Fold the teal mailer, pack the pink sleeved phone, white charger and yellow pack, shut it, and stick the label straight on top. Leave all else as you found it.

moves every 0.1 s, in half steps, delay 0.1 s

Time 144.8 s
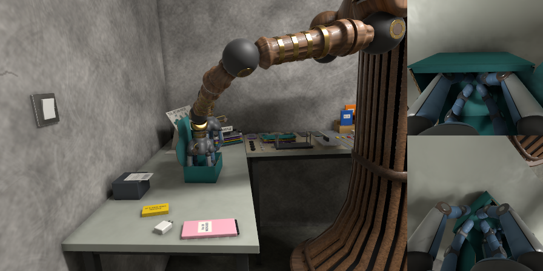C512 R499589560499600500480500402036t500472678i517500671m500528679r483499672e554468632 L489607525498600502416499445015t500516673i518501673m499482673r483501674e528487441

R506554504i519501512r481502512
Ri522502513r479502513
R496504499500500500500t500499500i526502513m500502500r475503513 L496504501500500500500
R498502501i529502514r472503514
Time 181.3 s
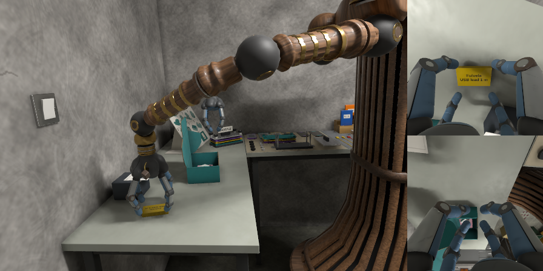C512 R508567591500597474567481429039t500471679i529500679m500529679r470500679e588465669 L448603451500600500440500420105t500562679i562500679m500438679r438500679e536491412

L504516499t500495500i495500500m500505500r505500500
Lt500495500i495500500m500505500r505500500
Lt500495500i495500500m500505500r505500500
Lt500494500i495500500m500505500r505500500
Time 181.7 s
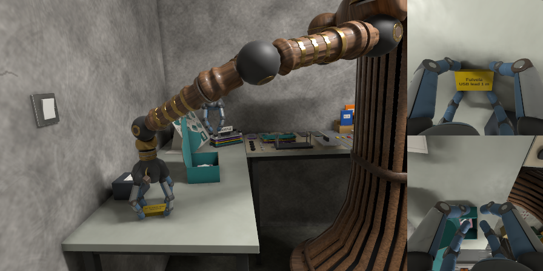C512 R508567591500597474567481429039t500471679i529500679m500529679r470500679e588465669 L448606451500600500440500420092t500556679i556500679m500444679r443500679e536492413

Lt500494500i495500500m500505500r505500500
Lt500494500i495500500m500505500r505500500
Lt500494500i495500500m500505500r505500500
Lt500500499i495500500m500505500r499500500
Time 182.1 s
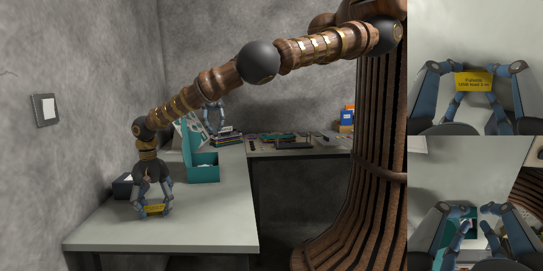C512 R508567591500597474567481429039t500471679i529500679m500529679r470500679e588465669 L448606451500600500440500420080t500549679i551500679m500449679r448499679e536492413

Lt500497499i497500499m500503499r503500499
Lt500494498i493499498m500507498r509501498
Lt500492498i492499497m501508497r511501497
Lm501508498
hold
Lt500495499i493498498r509503498
hold
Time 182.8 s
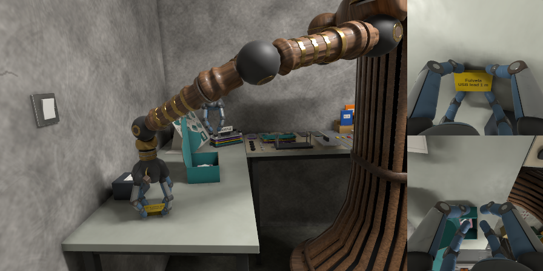C512 R508567591500597474567481429039t500471679i529500679m500529679r470500679e588465669 L448606451500600500440500420077t500547679i548501678m499451678r450499679e536492413

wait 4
L504496499
Li494497498m502507498r509504497
hold
hold
L502466499
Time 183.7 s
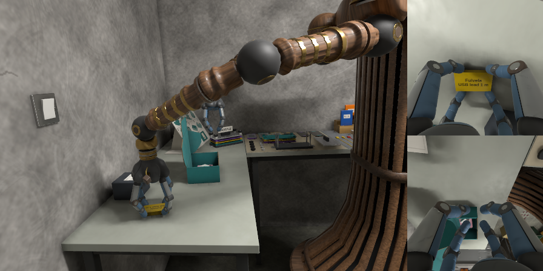C512 R508567591500597474567481429039t500471679i529500679m500529679r470500679e588465669 L448605451500600500440500420077t500547679i548501678m499451678r450499678e536492412

L504436499e498462494
L508424499
L519432506i493496498m503507498r508504498
L546444516500502500500
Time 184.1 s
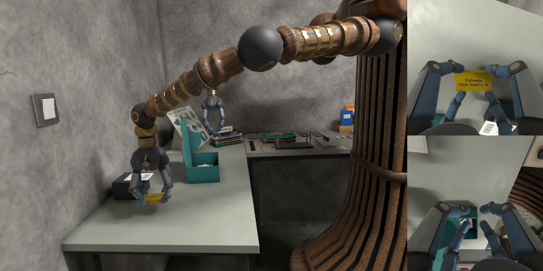C512 R508567591500597474567481429039t500471679i529500679m500529679r470500679e588465669 L449593451499600500440500420077t500547679i548501678m499451678r450499678e537484409

Re492506494 L574456525500504500500e520452461
L597466534e524452460
L609474538501504497500e524458464
L613478539501506497500e523462469
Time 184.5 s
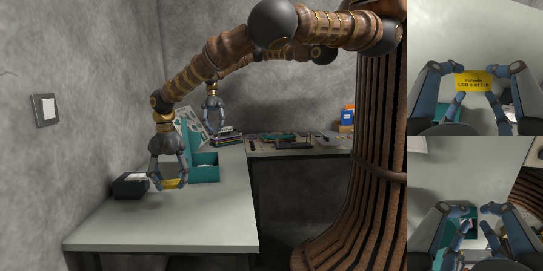C512 R508567591500597474567481429039t500471679i529500679m500529679r470500679e588465669 L466584457499600499438499422077t500547679i548501678m499451678r450499678e542473399

L612478542e519466476
L602480549501504497500i494496499r509505498e511470490
L587482561501506497500
L565490577
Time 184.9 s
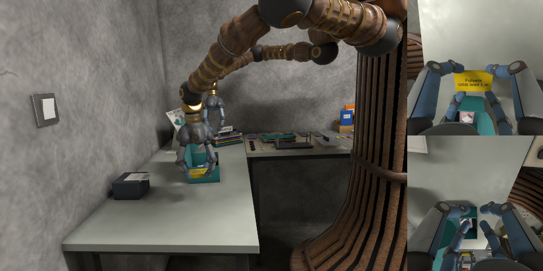C512 R508567591500597474567481429039t500471679i529500679m500529679r470500679e588465669 L491580469498600500435499424077t500548679i549501678m499451678r450500678e547462394

L546492594499504498500e465504552
L529496608499506498500e455510571
L517498617501506497500e451512585
L514500618501504497500e453516590
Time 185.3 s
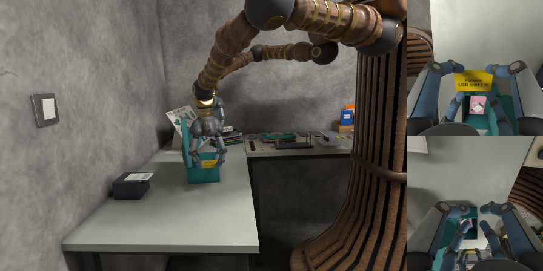C512 R508567591500597474567481429039t500471679i529500679m500529679r470500679e588465669 L498579489499600500432499426077t500548679i549501678m499451678r450500678e541462403

L513498616502504499500e459520588
L507500612501504502500e463524589
L498508604501506502500i493495498m504506498r508505498e466532592
L476528584502508499500e473540586
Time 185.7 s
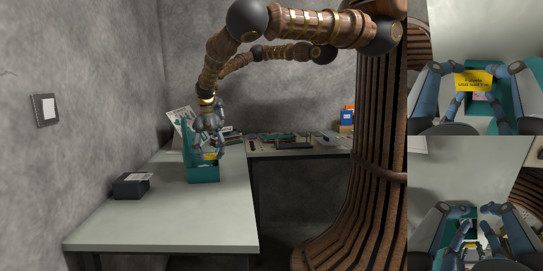C512 R508567592500597474567481429039t500471679i529500679m500529679r470500679e588464669 L499580518500600499430499429077t500548679i549501678m499451678r450500678e530466428

L458544557502506499500e480548570
L466552529
L481552507
L494548496
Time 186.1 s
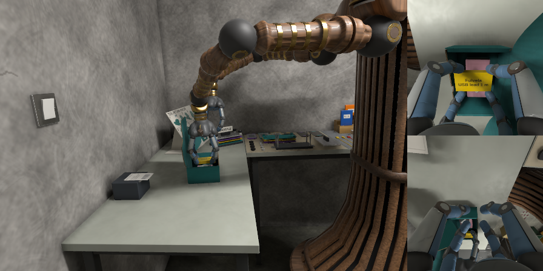C512 R508567592500597474567481429039t500471679i529500679m500529679r470500679e588465669 L492589527501600500428500431077t500547679i548500678m499451678r450500678e528474438

L498542494
L499532496501502502500
L501524497e498516513
L501520497501500502500
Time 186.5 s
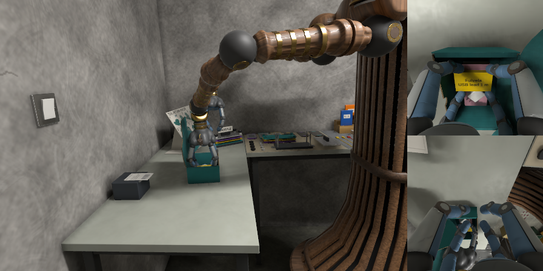C512 R508567592500597474567481429039t500471679i529500679m500529679r470500679e588464669 L491598526500600500427500432077t500547679i548500678m499451678r450500678e527481439

L502520499
L503514497
hold
Li494496498m505507499
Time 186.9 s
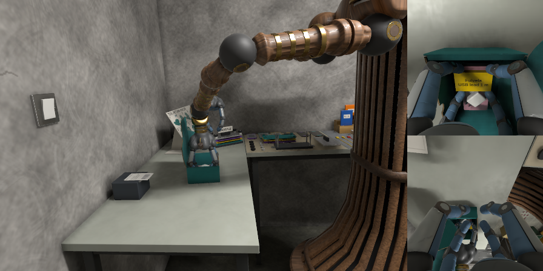C512 R508567592500597474567481429039t500471679i529500679m500529679r470500679e588464669 L491602526500600500427500431077t500547679i548500678m499451678r450500678e527483440

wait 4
L501498497
hold
hold
Lt500496499i495497499m504505499r506504499
Lt500499500i498499500m501502500r502501500
Lt500501500i501500500m500499500r499500500
Lt500501500i501500500m500499500
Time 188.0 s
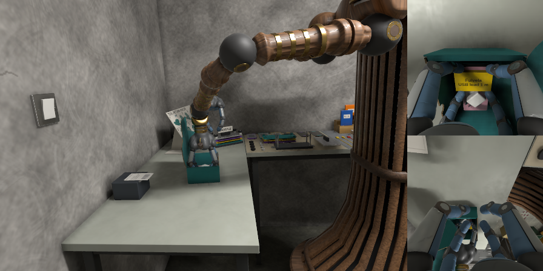C512 R508567592500597474567481429039t500471679i529500679m500529679r470500679e588464669 L491602526500600500427500431078t500548679i549501679m499450679r449499679e527483440

Lt500502500i502499500m501498500r498501500
Lt500503500i503499500m501497500r498501500
Lt500504500i505499500m501496500r496501500
Lt500504500
Lt500503500i501500500m500499500r499500500
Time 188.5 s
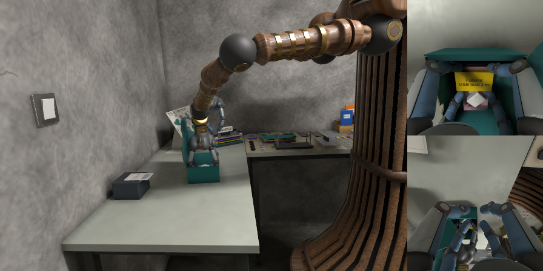C512 R508567592500597474567481429039t500471679i529500679m500529679r470500679e588464669 L491602526500600500427500431086t500552679i553500679m500446679r445500679e527483440

Lr501500500
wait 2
L502496499r501500500
L502486499t500501500
L502478499t500497499i498500500m500503500r503500500
L502472499t500491500i492500500m500509500r508500500
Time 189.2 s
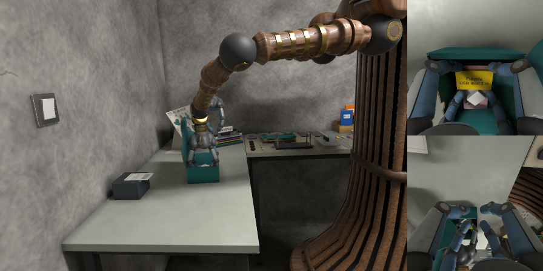C512 R508567592500597474567481429039t500471679i529500679m500529679r470500679e588464669 L491600526500600500427500431089t500554679i554500679m500446679r446500679e527482440

L504468501t500491500r508500500
L506454500t500497499i495500499m500505499r506500499e497474499
L508436499t500498500i499500500m500502500r502500500e502460493
L512424498504500499500t500494500i494500500m500506500r506500500e504462482
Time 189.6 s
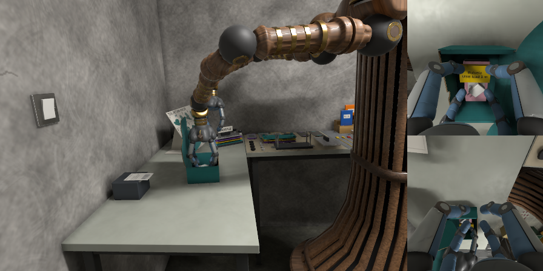C512 R508567592500597474567481429039t500471679i529500679m500529679r470500679e588464669 L492591526499600500427500431073t500546678i546500678m500454679r454500679e527477438

L516416499509500497500t500489500i489500500m500511500r511500500e508466468
L522402501521500493500t500488500i489500500m500512500r512500500e514472444
L524392502528498488500t500490500i489500500m500511500r512500500e521478427
L510384503524498490500t500498499i497500499m500504499r504500499e518476447
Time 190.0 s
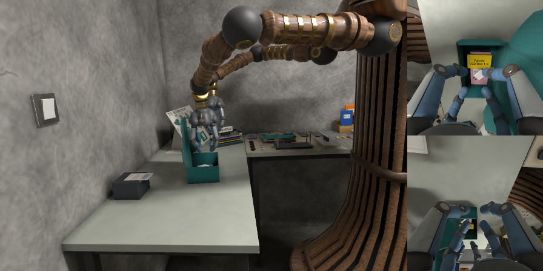C512 R508567592500597474567481429039t500471679i529500679m500529679r470500679e588464669 L496571527503599511428509432050t500534679i536500679m500465679r464500679e530468430

L493384509514500493500t500495498i492500497m500509497r508500497e511470477
L479384514t500498500i496500500m500502500r502500500e505464502
L469386513t500499500i498500500m500502500r502500500e500462519
L460398514501500497500t500497499i496500498m500505498r506500498e497468529
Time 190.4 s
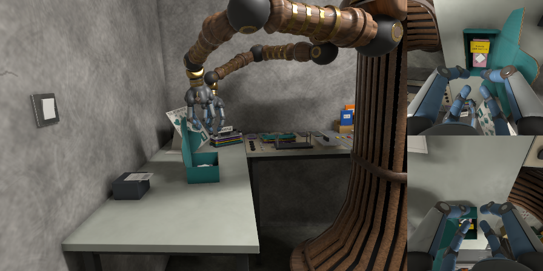C512 R508567592500597474567481429039t500471679i529500679m500529679r470500679e588465669 L492543530506598520428518433039t500530678i530500678m500471678r471500678e533457423

L453418512t500502501i501500501m500499501r499500501e495478534
L445452506t500499500i498500500m500502499r502500499e490498537
L437486501t500497499i495500498m500505498r505500498e486516539
L432506500t500501501i501500501m500499501r499500501e484526544
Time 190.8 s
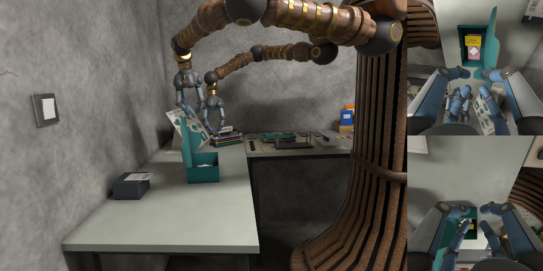C512 R508567592500597474567481429039t500471679i529500679m500529679r470500679e588464669 L480531532508598520429520433034t500528677i527500677m500474677r474500677e532454430

L434510500501500502500t500499500i499500500m500502500r502500500e485524543
L460506499t500502501i504500502m500495502r495500502e490518531
Lt500501501
hold
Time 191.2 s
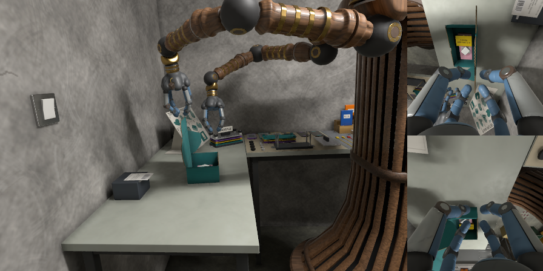C512 R508567592500597474567481429039t500471679i529500679m500529679r470500679e588464669 L470533533508598521429520433038t500529678i529500678m500472678r472500678e530457435

hold
hold
hold
L499500498
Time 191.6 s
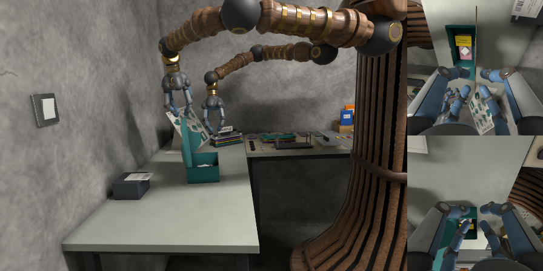C512 R508567592500597474567481429039t500471679i529500679m500529679r470500679e588464669 L471533532507598521429519433040t500530679i530500678m500471678r471500678e530457435

L501500497
hold
hold
hold
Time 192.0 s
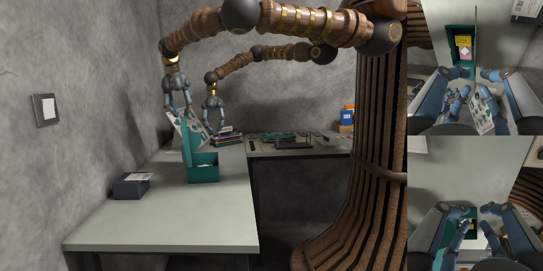C512 R508567592500597474567481429039t500471679i529500679m500529679r470500679e588464669 L470533533507598521429519433040t500530679i530500678m500471678r471500678e530457435

L503520501
L505540507
L505548509499500498500
L505542507499502498500t500497500i498500501m500502501r502500501e492528520
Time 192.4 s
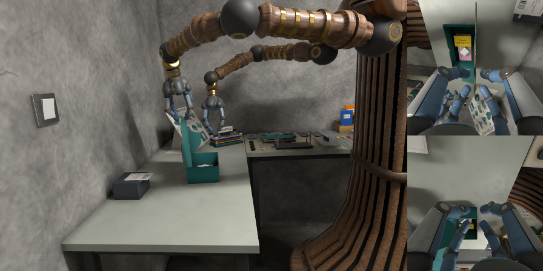C512 R508567592500597474567481429039t500471679i529500679m500529679r470500679e588464669 L471540534508598520429520433040t500530679i530500678m500471678r471500678e529462436

L505530502t500495500i496500501m500504501r504500501e495518515
L504516501t500495500i495500500m500505500r505500500
L504506499t500495500i494500500m500506500r506500500
Lt500495500i494500500m500506500r506500500
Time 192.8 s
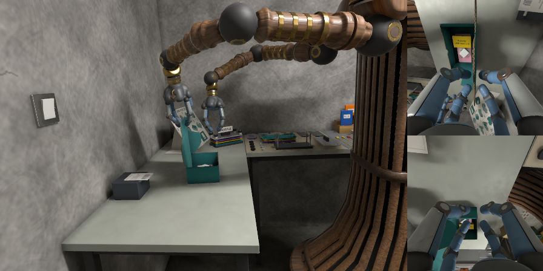C512 R508567592500597474567481429039t500471679i529500679m500529679r470500679e588464669 L471545535508598520428520433029t500524679i525500679m500475679r475500679e528464437

Lt500495500i494500500m500506500r506500500
Lt500494499i494500499m500506499r506500499
Lt500494499i494500499m500506499r506500499
Lt500495500i494500500m500506500r506500500
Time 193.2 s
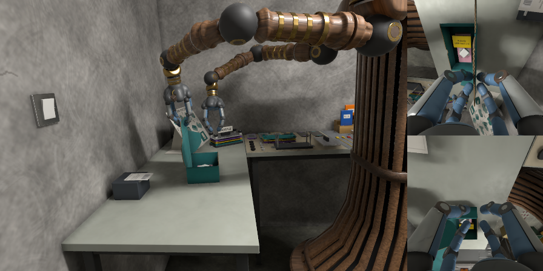C512 R508567592500597474567481429039t500471679i529500679m500529679r470500679e588464669 L471545535508598520428520433017t500518679i519500679m500481679r481500679e528464437

Lt500496500m500505500r505500500
Lt500496501i495500500m500506500r505500500
Lt500499500i498500499m500502499r502500499
L504498499501500502500t500491494i486500491m500515491r514500491
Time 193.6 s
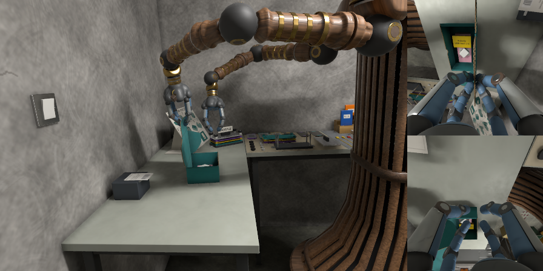C512 R508567592500597474567481429039t500471679i529500679m500529679r470500679e588464669 L471545535508598520428520433009t500514680i515500680m500485680r486500680e528464437

L510500499501500510500t500482488i473500482m500527481r526500482
L520500495502500523500t500476483i466501474m499534473r534500474
L528498495502498535500t500478484i468501476m499533475r532499476e515462459
L534500494502498542500t500479485m499532476r531499477e520450459
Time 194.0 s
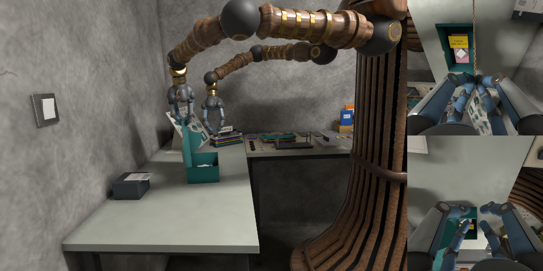C512 R508567592500597474567481429039t500471679i529500679m500529679r470500679e588464669 L474546535492598521426508433003t500511677i511499677m501489677r489501677e531458430

L537502496501500544500i469502478
L535504496501500544500m499531477
L528510496502500544500
L524516496502502544500
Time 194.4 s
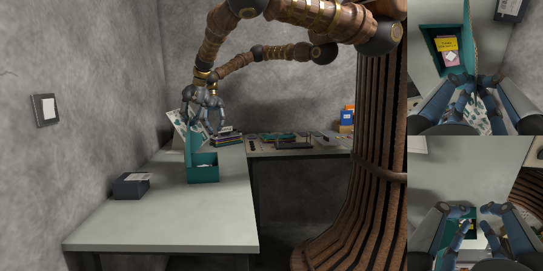C512 R508567592500597474567481429039t500471679i529500679m500529679r470500679e588465669 L479546535464591521427487433003t500511677i511499677m500489677r489501677e534450426

L522522497502502542500
L518526496502500542500i470503478m499531477r531497477
L516530497501498544500
L518532496501498544500
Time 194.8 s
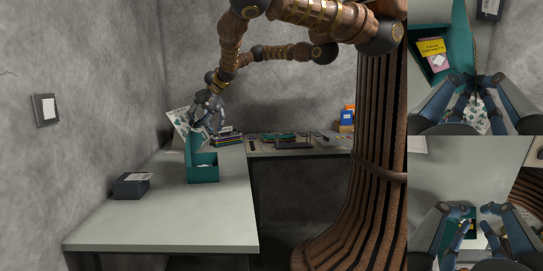C512 R508567592500597474567481429039t500471679i529500679m500529679r470500679e588465669 L484549535434572523436462433003t500511677i511499677m500489677r489501677e534453425

L518532496501500544500i469501476m500532476r532499476e479574520
L516532497501500546500e480580533
L516530497501498546500e480584541
L518530496502498544500e484582544
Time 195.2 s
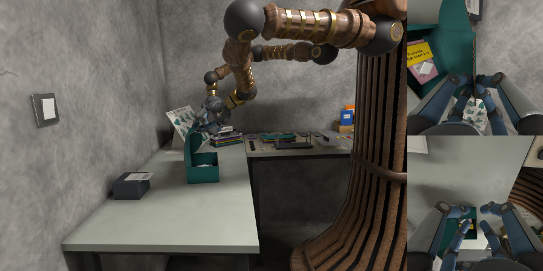C512 R508567592500597474567481429039t500471679i529500679m500529679r470500679e588465669 L487553535414545524452444433003t500511677i511499677m501489677r489501677e530468430

L518528496502498544500
L516528497501498546500e492598543
L516528497501498546500e502618523
L516528497501498544500e512628511
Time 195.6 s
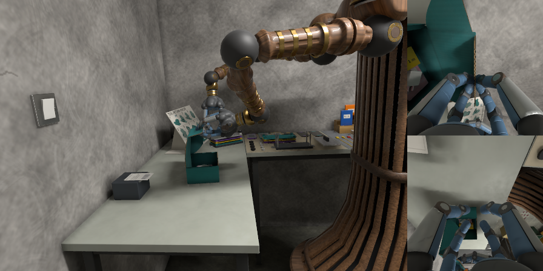C512 R508567592500597474567481429039t500471679i529500679m500529679r470500679e588464669 L491557535404514525472432432003t500511677i511499677m501489677r489501677e528488437

L515524495500498538500e518612502
L511518494500498530500e520590495
L500504494499498503500e521556463
L490488495497498473500e519516438
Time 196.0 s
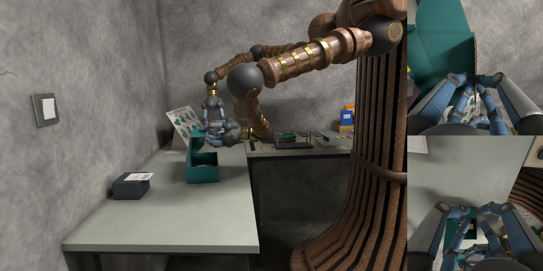C512 R508567592500597474567481429039t500471679i529500679m500529679r470500679e588465669 L493559535403497524485429431003t500511677i511499677m501489677r489501677e532506434

L483478495498498458500
L483476495499500456500
L483478495497500455500
L483478495497500455500
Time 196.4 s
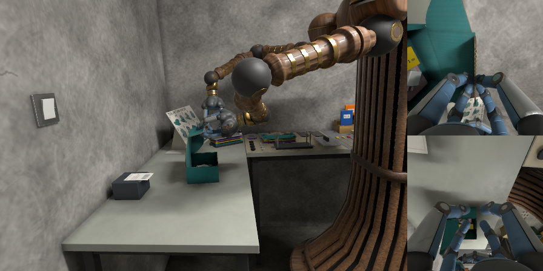C512 R508567592500597474567481429039t500471679i529500679m500529679r470500679e588465669 L490555535406524524466435432003t500511677i511499677m501489677r489501677e533502425

L483476495499500454500
L483476495499500454500e501438472
L484476497499500454500e500436481
L484476497498500456500
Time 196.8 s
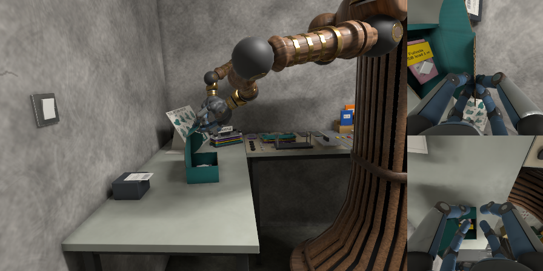C512 R508567592500597474567481429039t500471679i529500679m500529679r470500679e588465669 L487551535420555523446450433003t500511677i511499677m501489677r489501677e534489418

L489482498500500470500
L497492497500500487500
hold
hold
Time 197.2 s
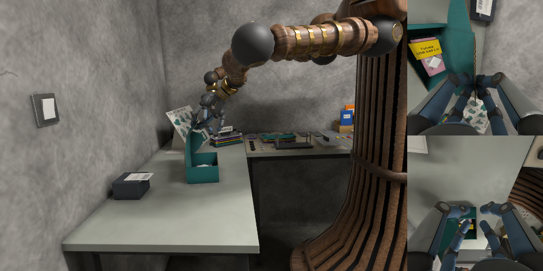C512 R508567592500597474567481429039t500471679i529500679m500529679r470500679e588465669 L485549534431569523438460433003t500511677i511499677m501489677r489501677e534481416

Lm498532476r531499477
hold
L503496497
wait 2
R502494489496518506500t500498500i502500500m500502500r499500500 L503498497t500482488i473501480m498528480r527499481
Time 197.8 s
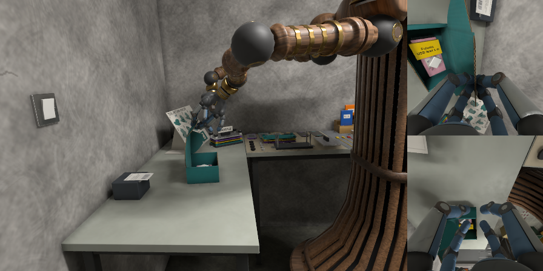C512 R508567592500597474567481429039t500471679i529500679m500529679r470500679e588465669 L485549534431569523438459433003t500511677i511499677m500489677r489501677e534481416

R502488482489538512500t500494500i507500500m500506500r494500500 L506498498t500492496i488500493m499512493r512500493
R504486482488544513500t500494500e529490517 Lt500501500i501500500m500499500r499500500
R504486480488542513500 L508496497
R502488480488542513500 L511490494t500500499
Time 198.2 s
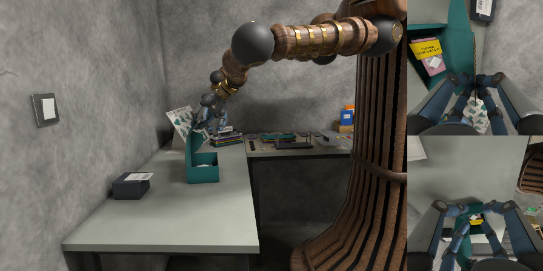C512 R508564588482593469545480413051t500464679i535500678m500535679r465500679e595462673 L486549534431568523438459433007t500513678i513499678m501487678r487501678e534481416

R502490480488542513500 L518480492501500497500t500501499i500500499m499500499r499500499
R504488480488542513500 L528466488500500494500t500503499i503501499m499498499r497500499
R505488477488542513500 L532456482501502491500t500511500i511501500m499490500r488499500
R503488478488544513500 L523462462505504483500t500517501i519501501m500483501r480498501
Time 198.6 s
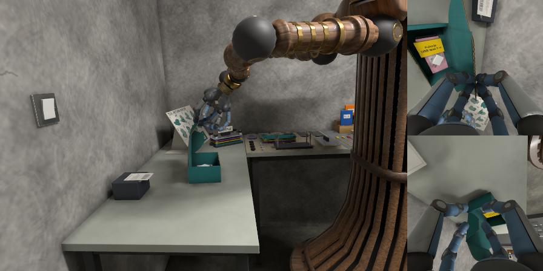C512 R507562584466589469521475405052t500464679i536500679m500535679r464500679e599460675 L490544533433571523437461433011t500516677i515499677m500485677r485502677e534478414

R502488476488544513500 L507474442510504475500t500518501i519501501m500481501r480499501e540482420
R502488474489542512500 L490486423516506467500t500511501i513501501r488500501e559490395
R500490477489542512500 L479494410520510461500m500493501r495500501e571502388
R499488479488544515500 L473496404522512459500i502500501
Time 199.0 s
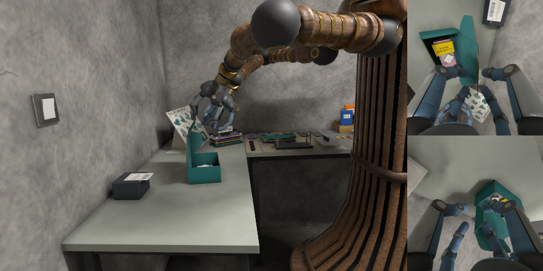C512 R506559579447581476489466407052t500464679i536500679m500535679r464500679e602474678 L491540517453581534427485434050t500535679i535500678m500466678r465500678e547474392

R501488478488544515500 L473496404523510458500
R501490478488542515500 L473496405524510460500
R498492477489542512500 L472500408522510460500
R497494473491536510500e461570467 L468514420520508466500
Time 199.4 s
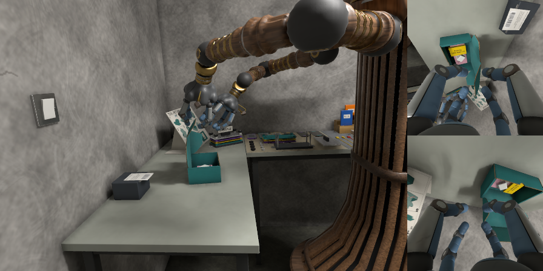C512 R506557576434574487467456416052t500464679i536500679m500535679r464500679e601490677 L486539500478585549422515439051t500536679i536500679m500465679r465500679e558478379

R495496468493528509500e456554465 L462534435516506473500
R493502462496520508500e448542459 L455564461509504484500e490560520
R489506457498512505500e446534455 L452584483504502492500e480554533
R486508454e448522455 L471560495
